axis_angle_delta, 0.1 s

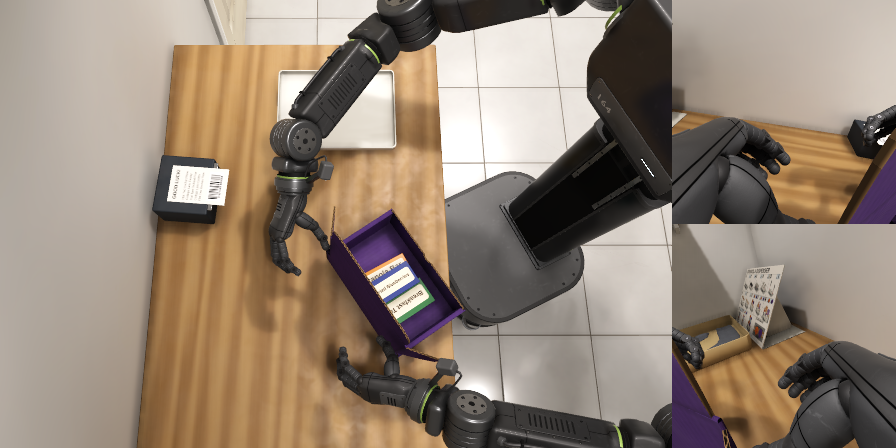R 631 -74 176, -19 77 -61, 96 27 5, 53, tips 13 6 105, 17 72 106, 3 72 105, -10 73 102, -23 75 92. L 616 103 178, -6 -79 -61, -99 12 -5, 51, tips 13 -8 104, 18 -71 105, 3 -71 105, -11 -72 102, -23 -73 92. Base. Camera 666 109 1056, -11 -24 -96, -90 43 0

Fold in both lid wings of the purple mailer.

right position: 0.3 -3.4 0.0; rotation: -0.04 -0.07 1.00 2.0; gripper: 5.6; thumb: 0.0 -0.2 0.0; index: 0.0 0.2 0.0; middle: 0.0 0.2 0.0; ring: 0.0 0.1 0.0; little: 0.0 0.1 0.0
left position: -1.4 5.2 2.6; rotation: 0.91 0.03 0.42 1.8; gripper: 3.9; thumb: 0.0 -0.8 0.0; index: 0.0 0.8 0.0; middle: 0.0 0.8 0.0; ring: 0.0 0.8 0.0; little: 0.0 0.9 0.0
base: 0.0 0.0 0.0
